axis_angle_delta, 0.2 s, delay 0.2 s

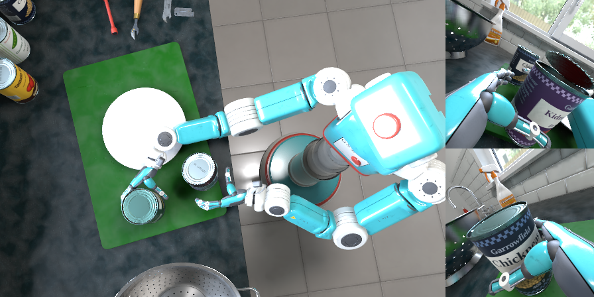R 543 -254 79, 46 87 -19, 88 -47 0, 63, tips 10 -18 75, 14 81 75, 3 81 76, -8 81 74, -19 78 60. L 396 -187 77, 5 -99 -13, -100 -5 0, 63, tips 10 21 73, 14 -83 73, 3 -84 74, -8 -84 72, -20 -80 58. Camera 427 -112 1010, -12 -12 -99, -73 69 0

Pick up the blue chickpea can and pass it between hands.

right position: -1.9 2.4 0.1; rotation: -0.06 0.02 1.00 10.6; thumb: 0.0 -0.1 -0.1; index: 0.0 -0.2 0.1; middle: 0.0 -0.1 0.0; ring: 0.0 0.1 0.0; little: 0.0 0.0 0.0
left position: 2.2 3.4 1.3; rotation: -0.16 -0.02 0.99 8.6; thumb: 0.0 0.0 0.0; index: 0.0 0.0 0.0; middle: 0.0 0.0 0.0; ring: 0.0 0.0 0.0; little: 0.0 0.0 0.0
